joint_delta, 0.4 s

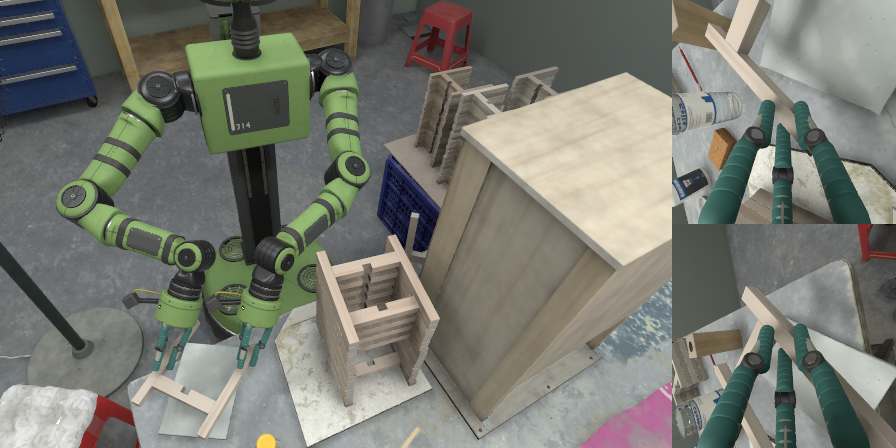R joints 61 46 -73 101 -157 92 123, 592 -323 100, 54 -49 -68, -83 -41 -37, 21. L joints 70 -6 -74 54 -128 52 -13, 638 -162 101, 48 -44 -76, -86 -38 -33, 21. Torso joints 667. Camera 1057 -150 976, -61 25 -75, 33 94 4

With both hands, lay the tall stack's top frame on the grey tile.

R444474476437445439537479 L448468479408491413460479
